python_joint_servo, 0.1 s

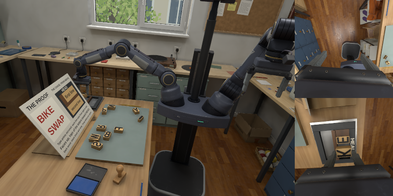R joints 70 41 -16 53 7 67 -96, 173 -771 82, -1 1 -100, 23 -97 -1, 49. L joints -16 15 0 69 -19 101 13, 443 218 415, 0 0 -100, 0 -100 0, 110. Torso joints 573. Base. Camera 1176 -52 667, -87 -21 -45, -28 96 8
right.servo_j([1.227, 0.723, -0.277, 0.927, 0.128, 1.170, -1.669])
right.gripper.move(0.049)
left.servo_j([-0.284, 0.260, -0.004, 1.212, -0.340, 1.759, 0.231])
left.gripper.move(0.110)
torso.move(0.573)
base.move(0.000, 0.000, 0.000)

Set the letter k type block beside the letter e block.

right.servo_j([1.231, 0.739, -0.274, 0.924, 0.132, 1.151, -1.666])
right.gripper.move(0.046)
